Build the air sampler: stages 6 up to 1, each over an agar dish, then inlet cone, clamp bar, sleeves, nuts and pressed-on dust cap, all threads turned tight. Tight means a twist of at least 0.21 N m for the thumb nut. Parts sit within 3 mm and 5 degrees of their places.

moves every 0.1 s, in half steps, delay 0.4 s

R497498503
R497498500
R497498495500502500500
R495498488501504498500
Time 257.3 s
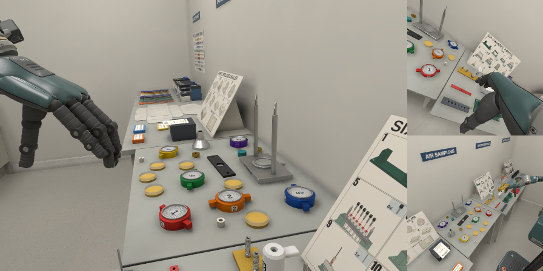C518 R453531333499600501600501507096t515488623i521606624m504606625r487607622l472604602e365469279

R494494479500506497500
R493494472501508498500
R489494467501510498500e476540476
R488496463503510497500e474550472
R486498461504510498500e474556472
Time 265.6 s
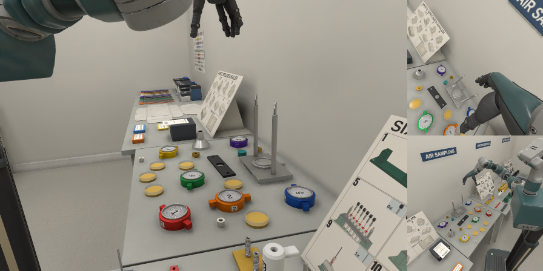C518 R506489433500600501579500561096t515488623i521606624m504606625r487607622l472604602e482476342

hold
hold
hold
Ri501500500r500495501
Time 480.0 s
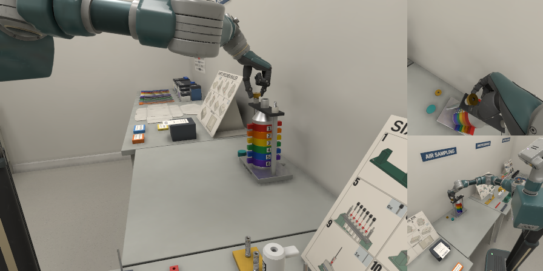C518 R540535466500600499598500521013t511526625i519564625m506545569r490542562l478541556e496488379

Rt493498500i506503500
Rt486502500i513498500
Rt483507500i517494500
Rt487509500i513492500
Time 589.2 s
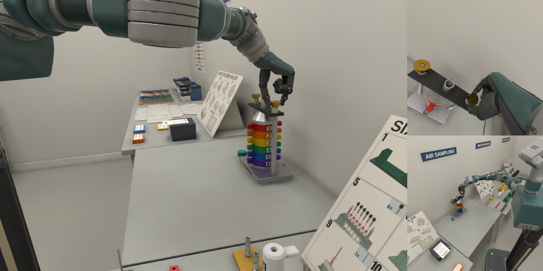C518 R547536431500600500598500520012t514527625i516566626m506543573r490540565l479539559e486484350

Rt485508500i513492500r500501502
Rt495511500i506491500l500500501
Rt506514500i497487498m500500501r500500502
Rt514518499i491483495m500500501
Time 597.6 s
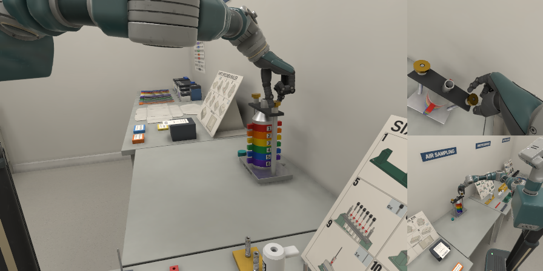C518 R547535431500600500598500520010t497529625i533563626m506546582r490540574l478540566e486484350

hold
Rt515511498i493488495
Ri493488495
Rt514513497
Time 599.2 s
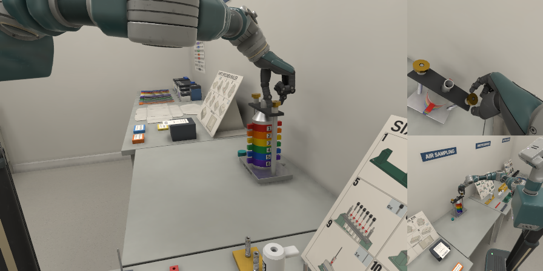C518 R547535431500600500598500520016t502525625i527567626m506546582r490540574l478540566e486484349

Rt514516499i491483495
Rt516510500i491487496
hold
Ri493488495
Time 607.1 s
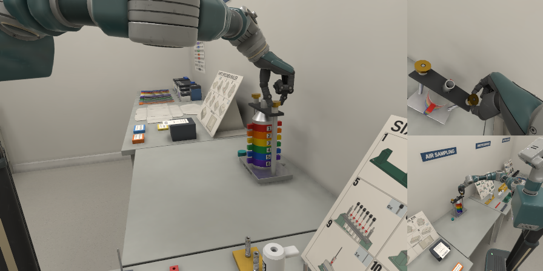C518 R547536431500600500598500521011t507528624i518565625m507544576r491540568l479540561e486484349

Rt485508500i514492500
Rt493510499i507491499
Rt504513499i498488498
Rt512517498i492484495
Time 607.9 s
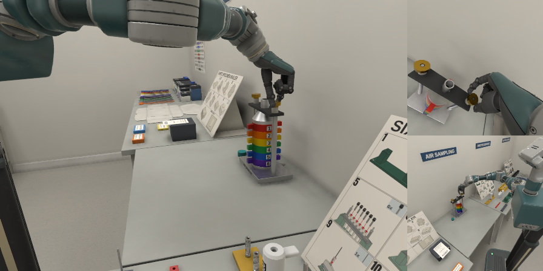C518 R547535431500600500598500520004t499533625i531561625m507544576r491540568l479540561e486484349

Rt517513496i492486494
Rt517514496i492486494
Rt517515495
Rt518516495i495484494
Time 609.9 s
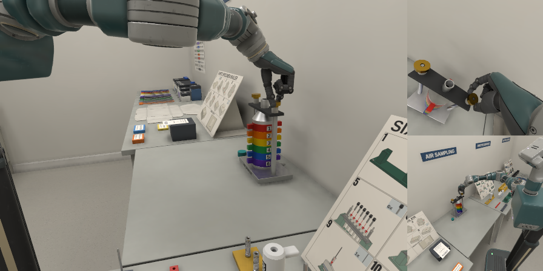C518 R546535431500600500598500520002t500535624i530560625m507544576r491540568l479540561e486484349

Rt517514496i493486494
Rt517515495i493485494
Rt517516495
Ri495484494
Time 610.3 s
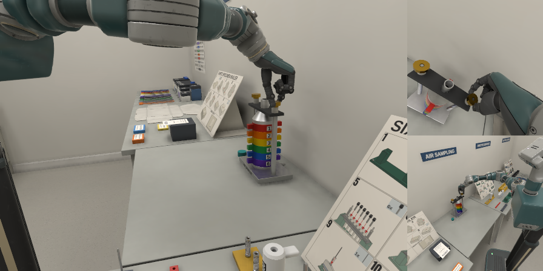C518 R547535431500600500598500520005t502533625i527562626m507544576r491540568l479540561e486484349

Rt517517495
Rt510498500i496502499
Rt509495501i498505500
Rt506494500i501506500
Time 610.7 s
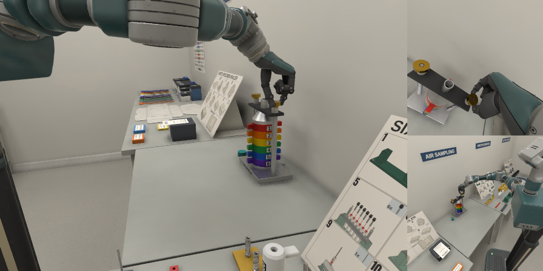C518 R547536431500600500598500521009t504530624i520564626m507544576r491540568l479540561e486484349

Rt498497500i505503500
Rt490501500i511499500
Rt485506500i515494500
Rt486508500i513492500
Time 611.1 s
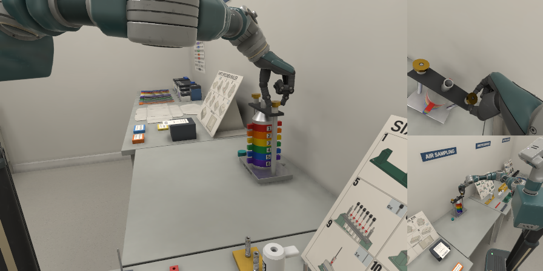C518 R546535430500600500598500520015t513526625i515569625m507544576r491540568l479540561e486484349

Rt495510500i505491499
Rt505514499i496487497
Rt513517498i491483495
Rt516512499i492486496
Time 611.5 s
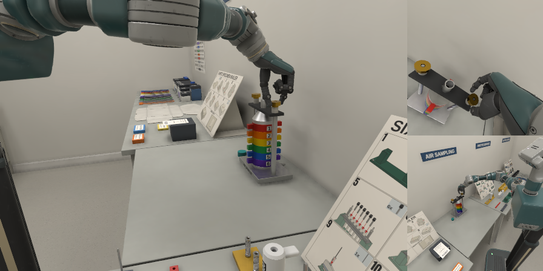C518 R547535431500600500598500520014t502527625i528567626m507544576r491540568l479540561e486484350

Rt516511499i493487496
hold
Rt516513498i494487495
Rt516514497i493486494
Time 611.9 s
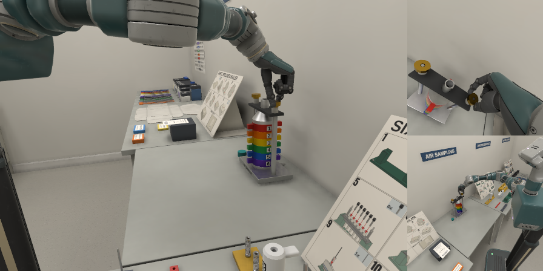C518 R546535431500600500598500520002t499535625i529560625m507544576r491540568l479540561e486484349

Rt516514496
Ri493485494
Rt516515496i494485494
Rt516516496
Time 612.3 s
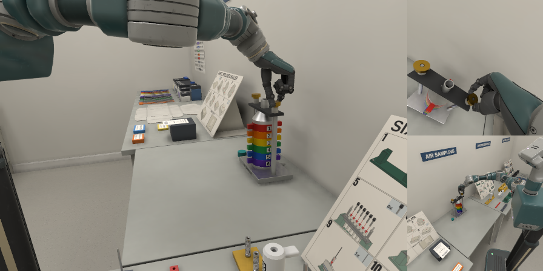C518 R547535431500600500598500520005t502533625i527562626m507544576r491540568l479540561e486484349

Rt506498500i498502499
Rt505496500i500504499
Rt504495500i501505500
Rt500497500i503503500
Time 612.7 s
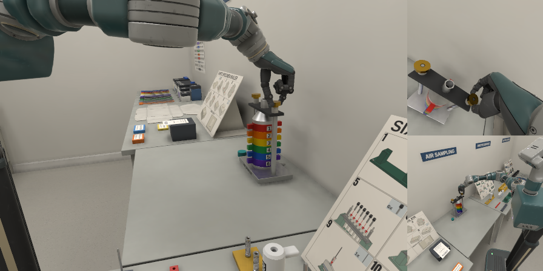C518 R547535431500600500598500521009t505530625i521564626m507544576r491540568l479540561e486484349

Rt494500500i506500500
Rt490504500i509496500
Rt490507500i510494500
Rt495508500i506493500
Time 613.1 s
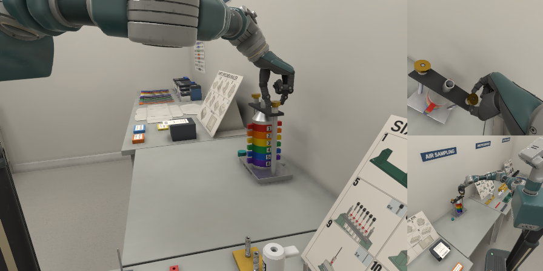C518 R546535431500600500598500520016t509526625i521569625m507544576r491540568l479540561e486484349

Rt503511500i498489499
Rt511516499i492484496
Rt514517497i491483494
Rt516511499i493487495
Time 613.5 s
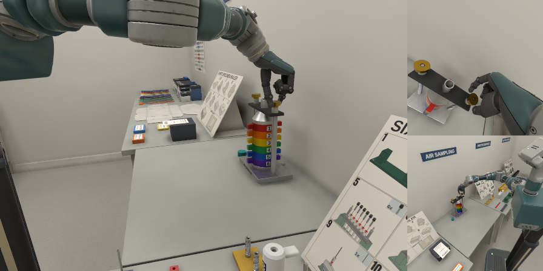C518 R547535431500600500598500520011t498529625i531565625m507544576r491540568l479540561e486484349

hold
Ri493487495
Ri493487495
Rt515513498
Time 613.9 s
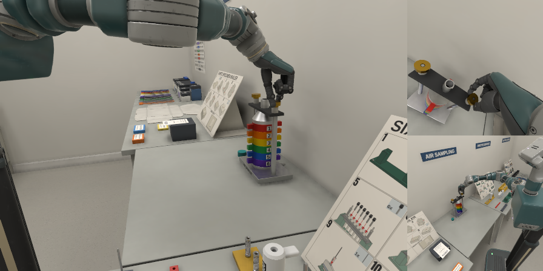C518 R546535431500600500598500520002t500535625i530560625m507544576r491540568l479540561e486484349

hold
Rt514514497i494487494
hold
hold
Rt507515497i497487496
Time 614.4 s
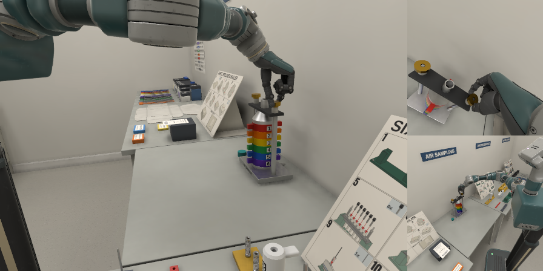C518 R547535431500600500598500521006t503531625i527561626m507544576r491540568l479540561e486484349

Rt502505499i501496499
Rt497497500i504503500
Rt499496500i503504500
Rt503495500i498506500
Rt508495500i492506500
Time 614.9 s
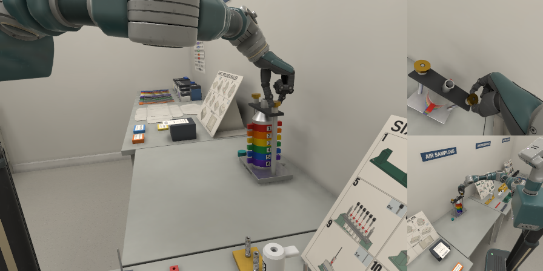C518 R547535431500600500598500521007t503531625i525563625m507544576r491540568l479540561e486484349

Rt511496500i488504500
Rt499500500i501500500
Rt501500500i499500500m500500499
Rt505498500i497500500m499499499r500500498l500499499
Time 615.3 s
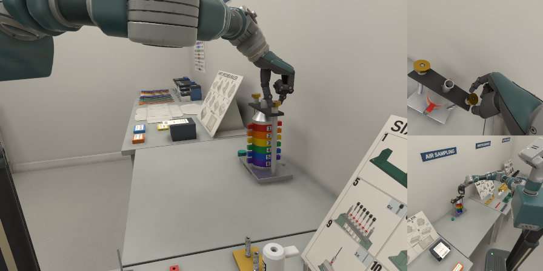C518 R547535431500600500598500520014t504527625i526568626m507544576r491540568l479540561e486484349

hold
Rt505505500i495499500
Ri498495500
R496496502i499494500
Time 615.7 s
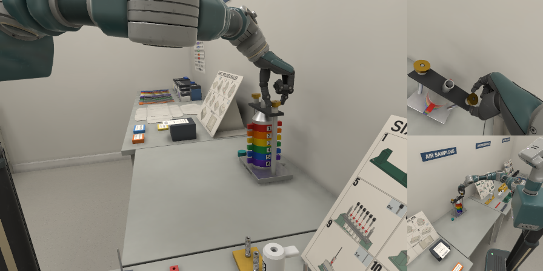C518 R547535431500600500598500520017t508525625i521570626m507544575r491540568l479540561e486484349

Rt500502499i500494500
Rt501509497i501493498m500500499l500500499
Rt502516495i502487496m500500497r499500497l500500497
R497498500t502519495i502485495l501500497
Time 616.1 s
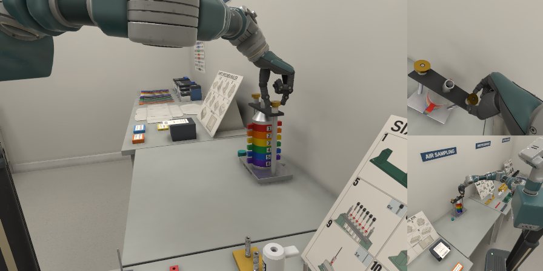C518 R546535431500600500598500520014t515527625i515569626m506543575r491540566l479539560e486484349

Rt502522493i503482494m500500497r500500497
Ri503481494m500500497r500500497l501501497
Rm500500497
Rt501522493m500500497r500500497
Rt501512497i502488497m500500502r500500502l500499502
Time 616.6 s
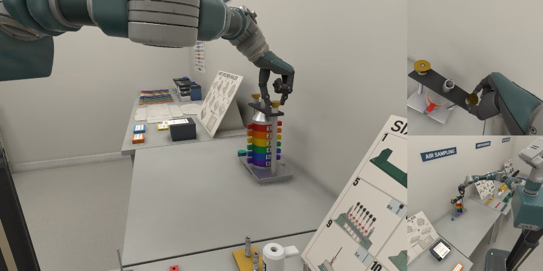C518 R546535431500600500598500520012t515528624i515567625m506543572r490540564l479539558e486484350

Rt500498500i500502500m500500504r500500504l500499503
Rt499495500i501505500m500500505l500499504
Rt494497500i506503500m500501504r500500503
Rt488501500i512499500m500501503r500500503l501500502
Rt484506500i515494500
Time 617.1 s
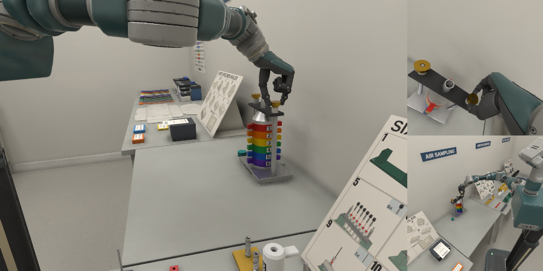C518 R546535431500600500598500520012t515528625i516567625m506543569r490540561l479540555e486484350

Rt487509500i511492500m500500502r500500502l500500502
Rt497511500i503490499
Rt508515499i495486497r500500501
Rt514518497i491483494m500501501r500500501
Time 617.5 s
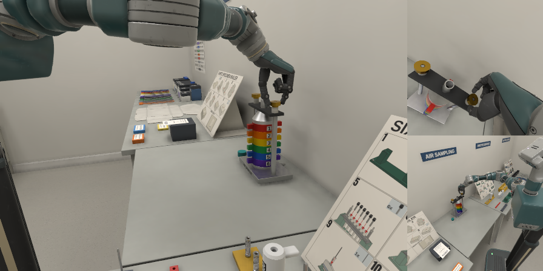C518 R547535431500600500598500520018t512524625i519570626m506544574r490540565l479539559e486484350

Rt516512499i492487496
Rt516511498r500500501l501500501
Rt516512498i492488495m500500501
Rt515514496
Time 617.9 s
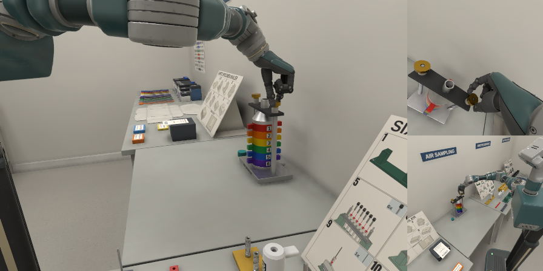C518 R546535431500600500598500520003t499533625i531559625m506544576r490540568l479539561e486484350

Rt515516495i492487494
Rt516517494i493487494
Rt516518494i493487494
Rt516519494i495485494
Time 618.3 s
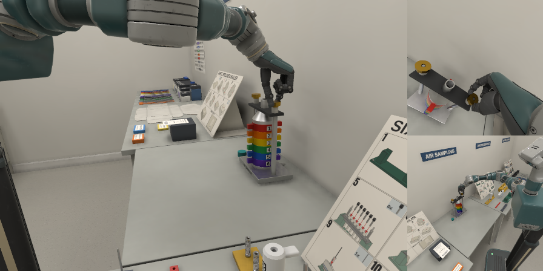C518 R546535431500600500598500521006t504531625i528560626m506545577r490540569l479539562e486484350

hold
Rt509500500i495502500
Rt509497500i496505500
Rt509496500i497506500r500500501
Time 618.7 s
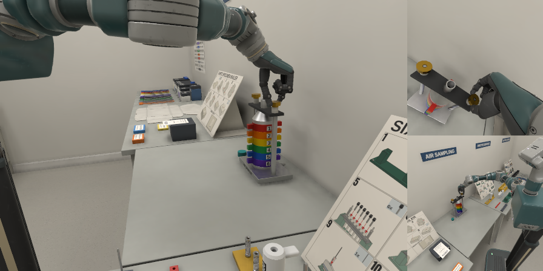C518 R546535431500600500598500521010t507529625i521564625m506545578r490540569l480539562e486484350

Rt501498500i502504500
Rt490500500i509501500
Rt484505500i515496500
Rt484508500i516492500
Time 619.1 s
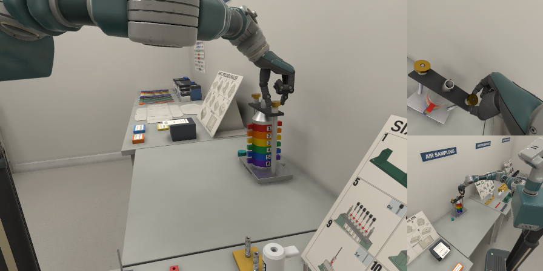C518 R547535430500600500598500521015t512526625i515567626m506545578r490540569l480539562e486484349

Rt492510499i509491499
Rt503513499i498487498
Rt512517498i491483495
Rt514517498i491483495
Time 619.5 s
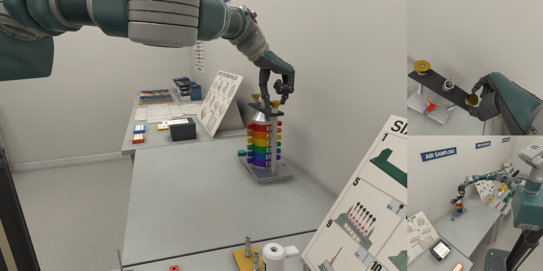C518 R547535431500600500598500520017t507525625i523570626m506545578r490540570l480539562e486484349

Rt516512499i493488496
Ri493488495
Rt517513497i492488494
Rt517514496i492487494
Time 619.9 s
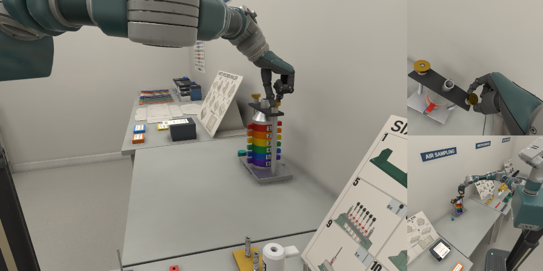C518 R546535431500600500598500520003t500534625i530560625m506545578r490540570l480539562e486484349

Rt516516494i492487494
Rt516517494i493486494
Rt516519493i494486494
Ri496484494
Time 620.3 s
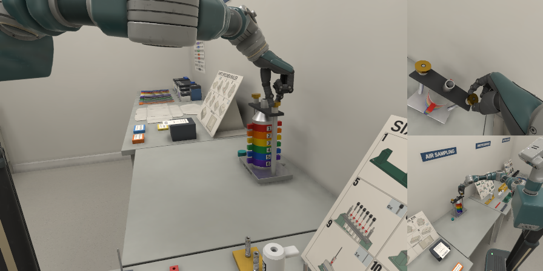C518 R546535431500600500598500521006t503532625i528560625m506545578r490540570l480539562e486484350

hold
Rt508514497i498489497
Rt509502499i498500499
Rt509496500i497506500
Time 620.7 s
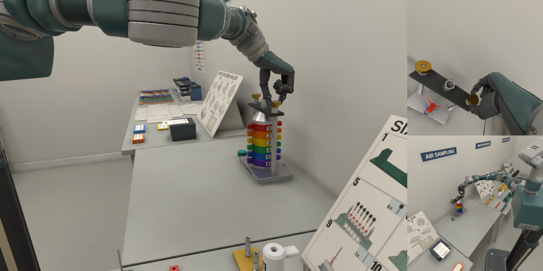C518 R547535431500600500598500521011t508528625i520564625m506545578r490540570l480539562e486484350

hold
Rt504497500i499504500
Rt500499500i500502500
Ri501501500
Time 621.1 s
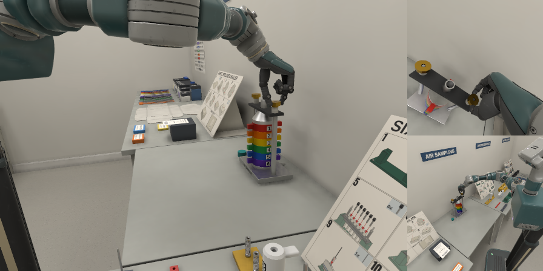C518 R547535431500600500598500521013t509528624i516566626m506545578r490540570l480539562e486484349

Ri500499500
Ri500499500m500499498r500500498l500500499
Rt499499500i499500500r500501497l500500498
Rm500499498r500501497
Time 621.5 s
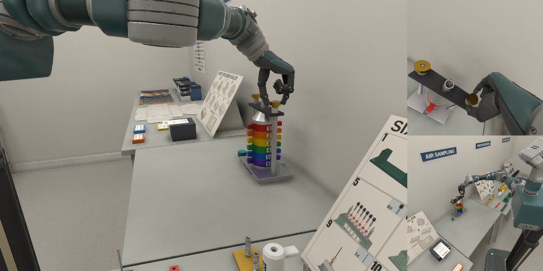C518 R547535431500600500598500520019t517524624i515571625m506545578r490540570l480539562e486484349

Rt499494500i500506500m500499498r500500498l500500499
Rt499489500i500511500
Rt500490500
hold
hold
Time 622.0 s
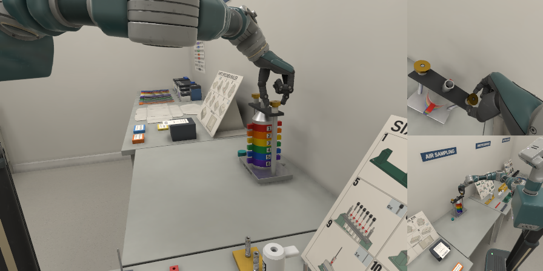C518 R547535431500600500598500520019t516523624i515570625m506544576r490540567l479539560e486484350

hold
hold
hold
hold
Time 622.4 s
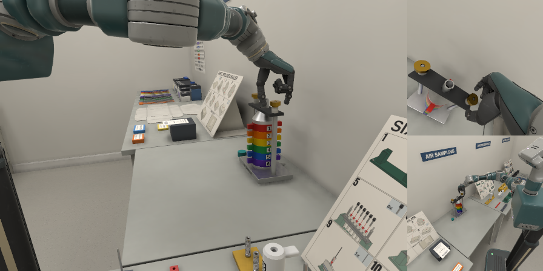C518 R547535431500600500598500520034t515513624i515581625m506543575r490540566l479539560e486484350

hold
R497488500
R496470502
R492462525498500499500
R483468565494498498500
R478480601490498499500
R475492616489500498500
R472500619489500498500e535510618
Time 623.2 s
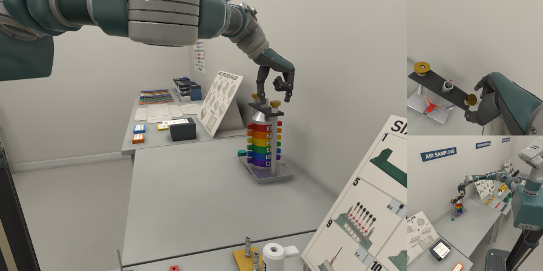C518 R546533431500600500598500520035t515512624i515581625m506543575r490540566l479539560e487483349

R471500618489498498500e526504619
R471506618489498498500e517504624
R471518615487500497500
R471544597487500497500
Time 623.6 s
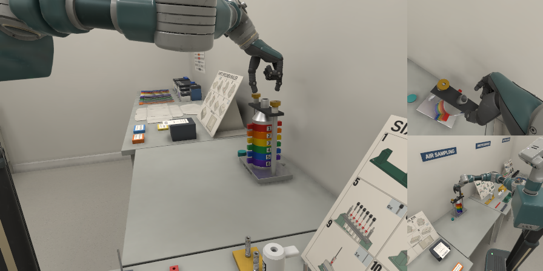C518 R543528449501600494598500521035t515512624i515581625m506543575r490540566l479539560e494486366

R472580563487500497500
R476606530487500497500
R481616507490500496500e484546531
R481618497490500496500e483546522
